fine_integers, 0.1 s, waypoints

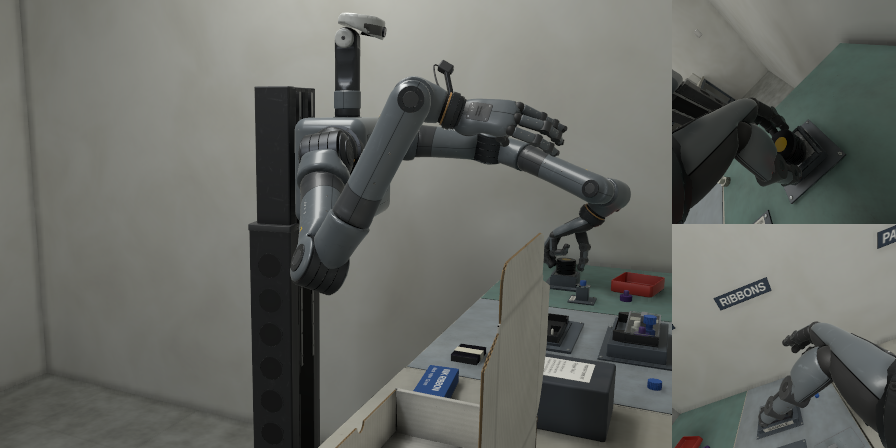R 489 -317 1187, 56 65 -51, 80 -58 14, 96, tips 17 -13 122, 29 106 123, 6 107 125, -18 107 121. L 572 255 840, -1 0 -100, 95 -32 -1, 57, tips 17 -10 123, 27 -84 125, 6 -84 125, -13 -40 66. Base. Camera 542 -1565 1232, -31 94 -17, 95 32 0
48861,-31653,118685,-21493,-12108,-13281,9600,1684,-1269,12194,2906,10595,12350,560,10699,12462,-1797,10678,12108,57153,25547,83966,-25517,-18257,73,5731,1663,-998,12329,2693,-8381,12463,560,-8378,12459,-1312,-4032,6621,0,0,0

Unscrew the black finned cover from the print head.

48895,-31634,118664,-21494,-12110,-13279,9600,1682,-1267,12194,2905,10594,12350,560,10697,12462,-1797,10676,12109,57104,25579,83858,-25725,-17896,31,5721,1665,-941,12331,2747,-8401,12458,560,-8360,12456,-1340,-4105,6557,5,0,-3
